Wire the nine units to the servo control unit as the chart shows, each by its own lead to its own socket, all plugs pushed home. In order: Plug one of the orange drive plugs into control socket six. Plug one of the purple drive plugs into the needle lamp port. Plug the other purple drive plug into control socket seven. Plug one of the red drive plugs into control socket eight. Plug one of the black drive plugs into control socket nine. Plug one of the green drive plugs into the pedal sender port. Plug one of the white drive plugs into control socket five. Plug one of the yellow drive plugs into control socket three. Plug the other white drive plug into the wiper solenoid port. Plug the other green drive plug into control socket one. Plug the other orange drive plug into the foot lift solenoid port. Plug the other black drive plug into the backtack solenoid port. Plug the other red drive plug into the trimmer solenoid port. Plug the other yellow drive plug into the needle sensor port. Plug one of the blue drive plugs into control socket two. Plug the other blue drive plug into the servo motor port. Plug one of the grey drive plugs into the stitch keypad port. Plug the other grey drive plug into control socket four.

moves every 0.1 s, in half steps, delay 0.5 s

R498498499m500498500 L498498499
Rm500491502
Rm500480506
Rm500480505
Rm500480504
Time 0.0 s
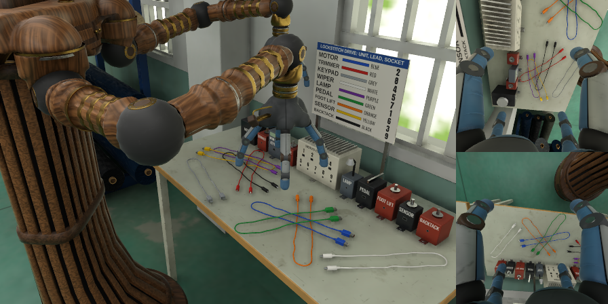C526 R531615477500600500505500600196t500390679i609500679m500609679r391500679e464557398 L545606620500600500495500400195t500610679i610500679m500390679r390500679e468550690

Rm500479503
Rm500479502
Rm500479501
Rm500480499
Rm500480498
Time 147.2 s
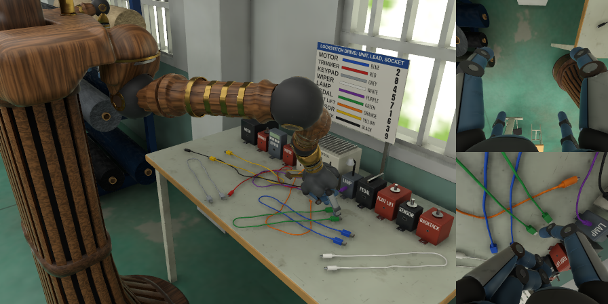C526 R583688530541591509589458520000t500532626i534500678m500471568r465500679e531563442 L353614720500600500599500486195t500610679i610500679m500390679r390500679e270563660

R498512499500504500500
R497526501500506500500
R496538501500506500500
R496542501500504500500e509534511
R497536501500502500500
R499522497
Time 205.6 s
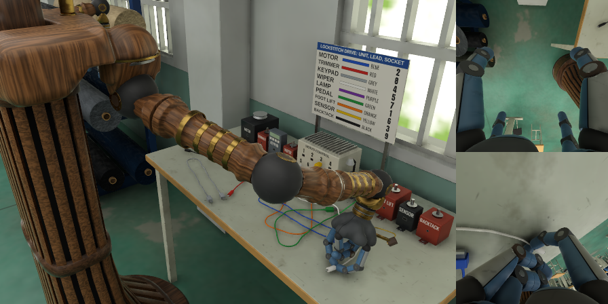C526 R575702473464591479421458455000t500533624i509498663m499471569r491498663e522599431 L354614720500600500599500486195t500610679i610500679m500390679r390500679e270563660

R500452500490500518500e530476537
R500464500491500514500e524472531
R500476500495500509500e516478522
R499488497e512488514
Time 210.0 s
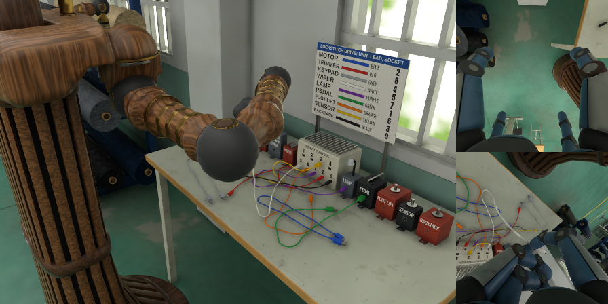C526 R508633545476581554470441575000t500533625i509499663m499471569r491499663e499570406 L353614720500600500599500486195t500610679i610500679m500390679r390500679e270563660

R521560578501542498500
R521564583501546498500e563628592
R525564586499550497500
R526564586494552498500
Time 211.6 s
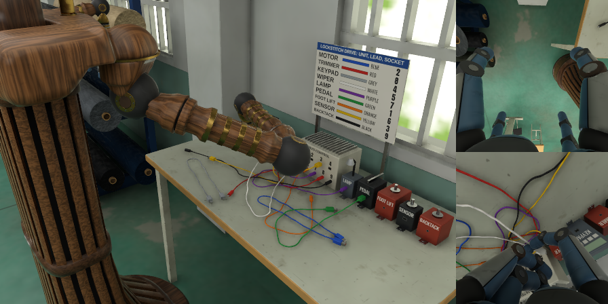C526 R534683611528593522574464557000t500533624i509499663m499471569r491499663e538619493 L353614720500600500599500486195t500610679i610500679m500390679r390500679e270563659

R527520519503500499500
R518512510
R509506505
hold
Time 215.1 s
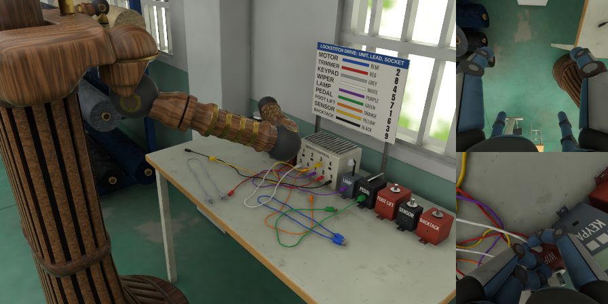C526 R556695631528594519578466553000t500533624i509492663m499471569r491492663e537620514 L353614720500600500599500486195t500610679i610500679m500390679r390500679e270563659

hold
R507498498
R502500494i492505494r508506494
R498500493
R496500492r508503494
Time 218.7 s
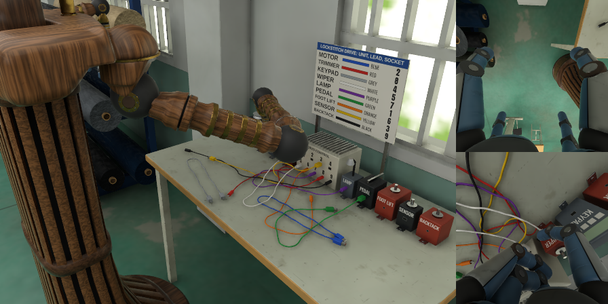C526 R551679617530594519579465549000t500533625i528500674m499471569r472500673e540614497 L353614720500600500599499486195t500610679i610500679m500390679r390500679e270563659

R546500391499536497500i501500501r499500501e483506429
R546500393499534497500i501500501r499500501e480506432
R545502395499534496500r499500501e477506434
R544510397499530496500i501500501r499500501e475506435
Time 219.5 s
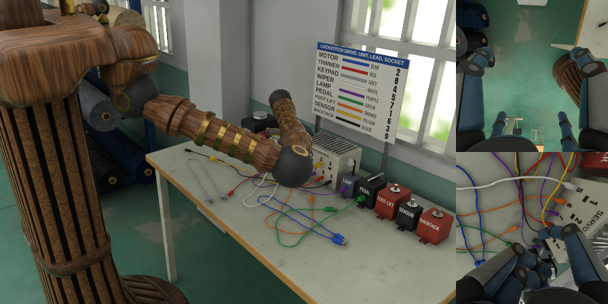C526 R571672572539592504591461509000t500533625i531500676m499471569r470500675e534615463 L353614720500600500599499486195t500610679i610500679m500390679r390500679e270563659

R509550473500504500500r498500501
R502536492i501500501
R499520497r499500501
R499508497i501500501
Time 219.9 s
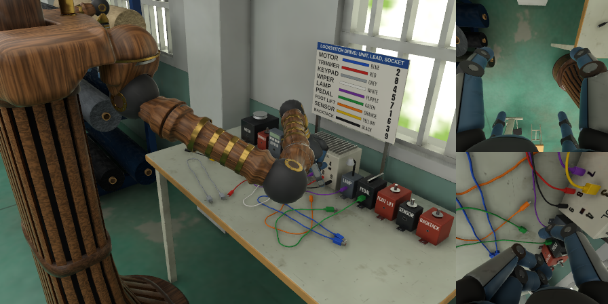C526 R581679549541591497591459494000t500533625i533500677m499471569r468500677e527618450 L353614720500600500599500486195t500610679i610500679m500390679r390500679e270563659

Rr499500501
hold
hold
hold
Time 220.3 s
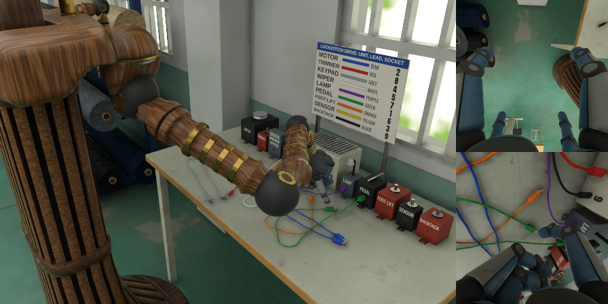C526 R582688546541591497591459493000t500533625i534500678m499471569r466500678e524622448 L353614720500600500599500486195t500610679i610500679m500390679r390500679e270563659

R499514497501498498500e500500500
R499528497501496498500
R499540496500494500500
R497544495
R499536497501498498500
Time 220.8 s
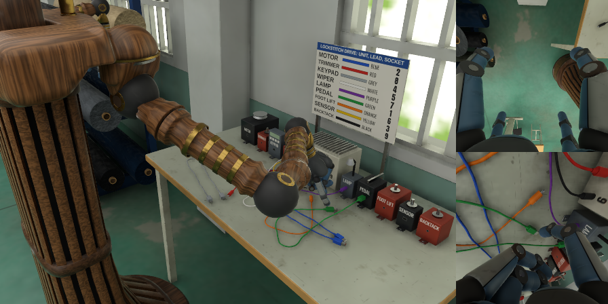C526 R582688546541591497591459493000t500533625i535500678m499471569r466500679e524622448 L353614720500600500599500486195t500610679i610500679m500390679r390500679e270563659

R498524499
hold
hold
hold
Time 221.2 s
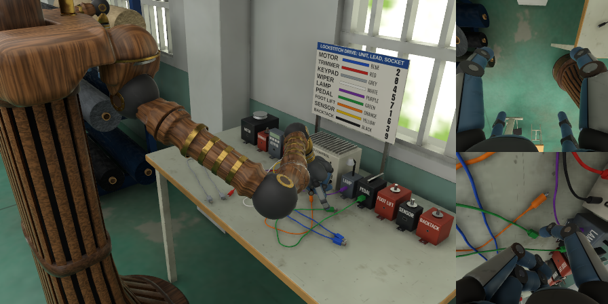C526 R582696545541591498591459496000t500533625i535500678m499471569r466500679e522625448 L353614720500600500599500486195t500610679i610500679m500390679r390500679e270563659

R499500497
hold
hold
hold
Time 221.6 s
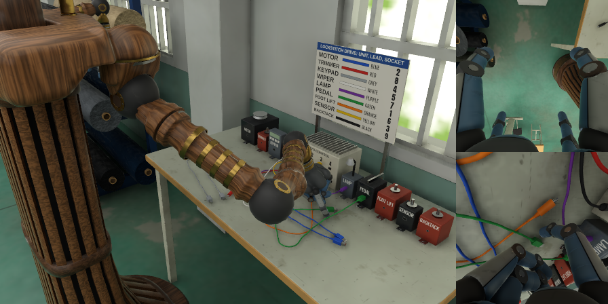C526 R582699546542591498591458496000t500533625i535500678m499471569r466500679e521627448 L353614720500600500599500486195t500610679i610500679m500390679r390500679e270563659

Ri499500500r501500500
Ri498500499r502500499
hold
Ri498500499r502500499
Ri498500499r502500499
hold
Ri498500499r502500499
Ri498500499r502500499
hold
Ri498500499r502500499
Ri498500499
Rr502500499
R501502498i483500491r517500491
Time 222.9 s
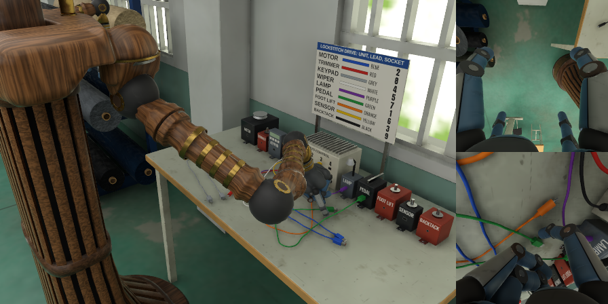C526 R582699546542591498591458496000t500533624i530500676m499471569r470500676e521627448 L353614720500600500599500486195t500610679i610500679m500390679r390500679e270563659

R504514499e503500505
R506526500501498503500i484500491r516500491e502502507
R504522499i485500489r515500489
Ri485500489r515500489
Ri485500489r515500489
hold
R501498496
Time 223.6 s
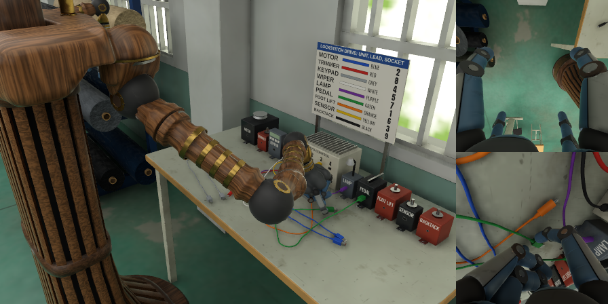C526 R582702546542591498591458496000t500533625i515500669m499471569r485500669e521627448 L353614720500600500599500486195t500610679i610500679m500390679r390500679e270563659

R501492496i485499489
R501478498501500498500
R499462497500500494500
R497454497499500489500
R496450499499500485500e507482492
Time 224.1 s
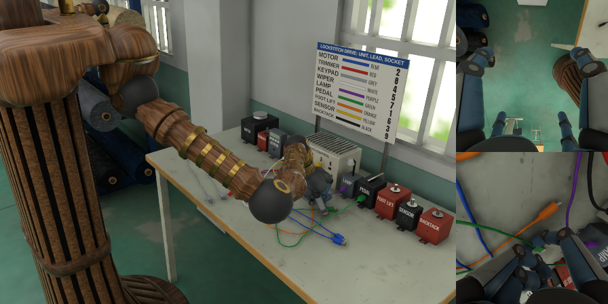C526 R583703546541591499591459497000t500533624i514501667m499471569r486501667e521627448 L353614720500600500599500486195t500610679i610500679m500390679r390500679e270563660

R498450499500500481500e507480492
R499452497500500481500
R499464497499500485500
R501478498499500489500
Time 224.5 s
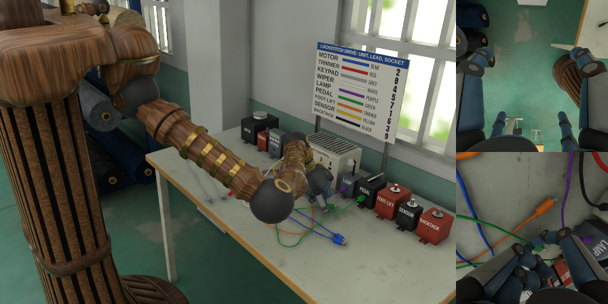C526 R583697546544590499590456497000t500533625i514500667m499471569r486500667e521625447 L353614720500600500599500486195t500610679i610500679m500390679r390500679e270563659

R501490498
hold
hold
hold
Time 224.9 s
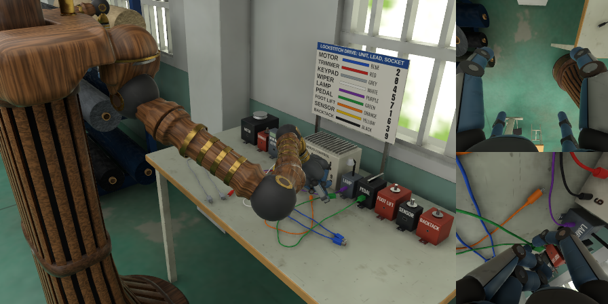C526 R583687546555583498583445497000t500533624i514500667m499471569r486500667e522622445 L353614720500600500599500486195t500610679i610500679m500390679r390500679e270563659

R492490510
R484478524499496502500
R469462549501490504500e525484531
R456450572500482506500e534476543
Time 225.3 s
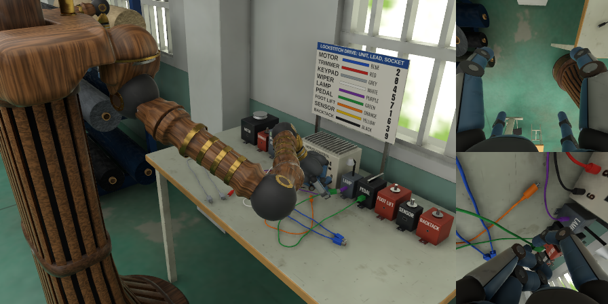C526 R583685546558582498581442497000t500533624i514500667m499471569r486500667e522622445 L353614720500600500599500486195t500610679i610500679m500390679r390500679e270563659

R447452584499472508500e536474550
R447464586498464512500e533474547
R450480583498456514500e527478540
R453492579498454514500e525478540
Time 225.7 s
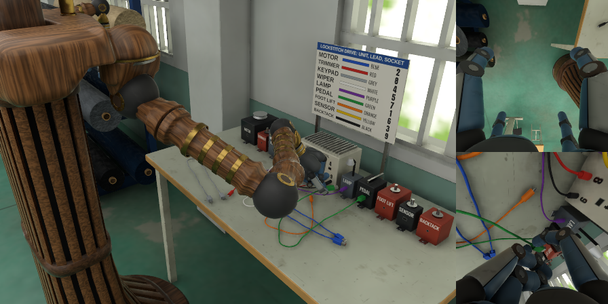C526 R578679554556583502583444502000t500533625i514500667m499471569r486500667e525620448 L353614720500600500599500486195t500610679i610500679m500390679r390500679e270563659

R453500579496454513500e525480546
R450504583496458513500e525486559
R451510585497470510500e521498570
R460518584498480506500e517506577
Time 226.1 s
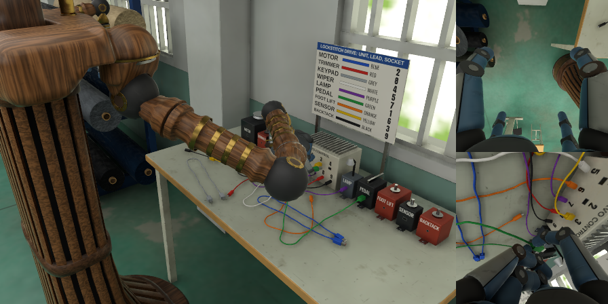C526 R567673573547587514583451527000t500533624i514500667m499471569r486500667e532615458 L353614720500600500599500486195t500610679i610500679m500390679r390500679e270563659

R484528575499488504500e511512571
R510532560499494502500e506512559
R526530542e503510541
R532524525e500508525
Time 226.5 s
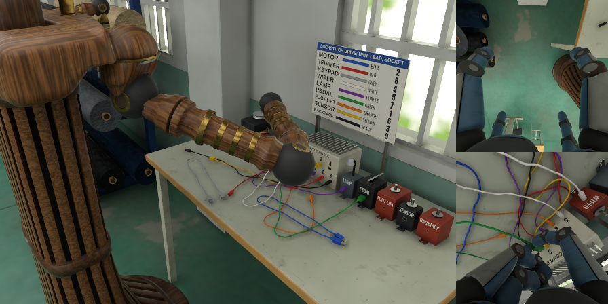C526 R556675593535591522576459550000t500533625i514500667m499471569r486500667e537612471 L353614720500600500599500486195t500610679i610500679m500390679r390500679e270563659

R525516512e499508515
R515510507e499506508
hold
hold
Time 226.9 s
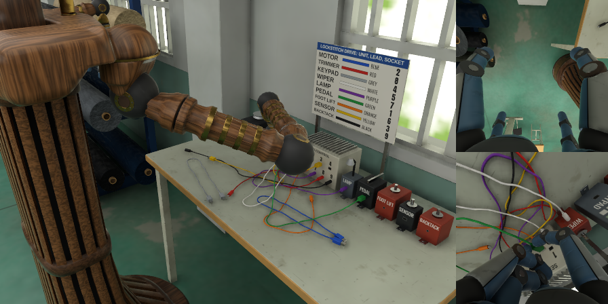C526 R557681604533592522575461554000t500533624i514500667m499471569r486500667e539614484 L353614720500600500599500486195t500610679i610500679m500390679r390500679e270563659

hold
hold
hold
R504498499503500499500
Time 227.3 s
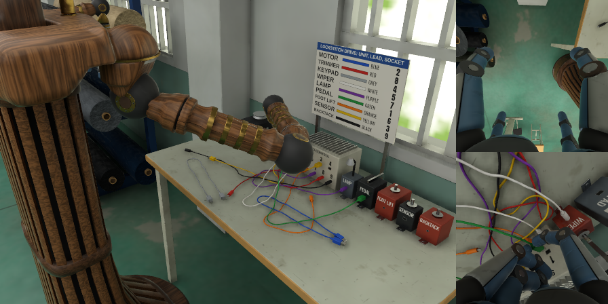C526 R561683607533592522575460553000t500533624i514500667m499471569r486500667e539615487 L353614720500600500599500486195t500610679i610500679m500390679r390500679e270563659

R508498502
R511500504503500499500
R511500506503500497500
R511498504
R510498503
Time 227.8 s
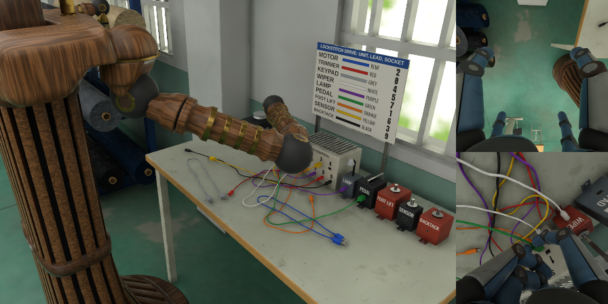C526 R561683607533591523575460553000t500533625i514500667m499471569r486500667e539615486 L353614720500600500599500486195t500610679i610500679m500390679r390500679e270563659

R510498503
R507498504
R507498504
R508498502
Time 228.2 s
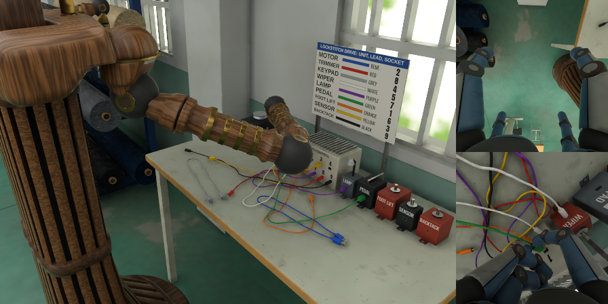C526 R564683609534591525574458552000t500533624i514500667m499471569r486500667e539615487 L353614720500600500599500486195t500610679i610500679m500390679r390500679e270563659

R510498503
R511496506
R513496506
R513496506e503492509
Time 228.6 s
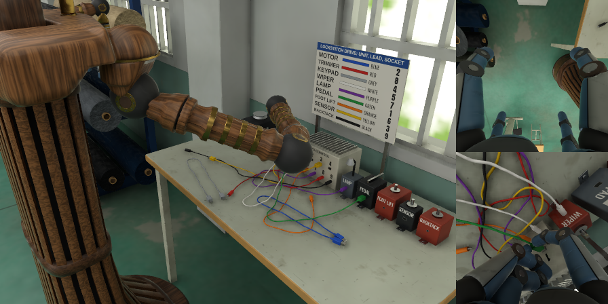C526 R566683610534591525574458552000t500533625i514499667m499471569r486499667e539615488 L353614720500600500599500486195t500610679i610500679m500390679r390500679e270563659

R513496504e504490508
R515496505
R516498507503500499500
R516498507
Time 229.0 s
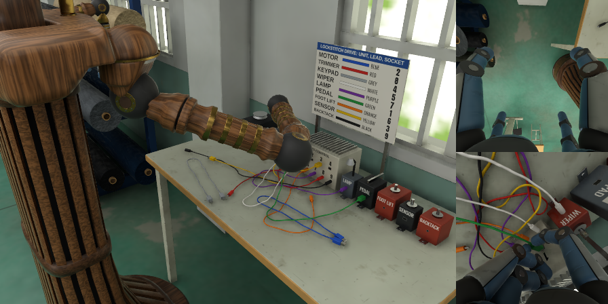C526 R567683611534591524574458553000t500533624i514496667m499471569r486497667e539615489 L353614720500600500599500486195t500610679i610500679m500390679r390500679e270563659

R516498507
R516496507
hold
hold
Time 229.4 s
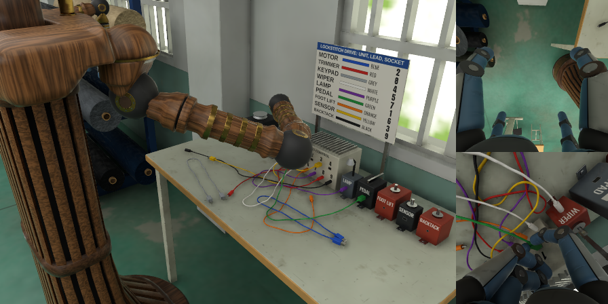C526 R569683612534591525574458553000t500533624i514494667m499471569r486494667e540614490 L353614720500600500599500486195t500610679i610500679m500390679r390500679e270563659

hold
R508500501i491505494r509505494
R503502497
R497502495
